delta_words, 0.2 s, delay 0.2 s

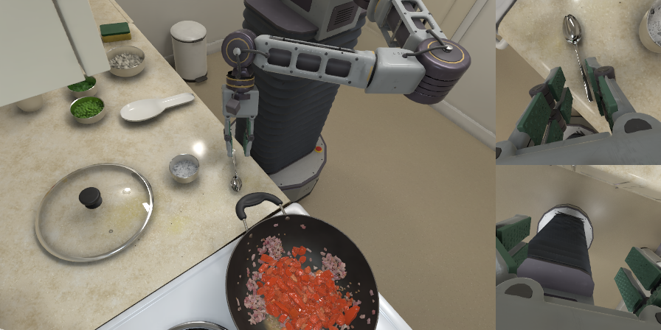R -59 323 922, 0 100 0, -59 0 81, 112. L 23 584 492, 3 91 -41, -100 -1 -9, 30. Camera 637, 7 80 60, 100 -8 0

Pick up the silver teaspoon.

R right 0 L left 2 down 6 near 5
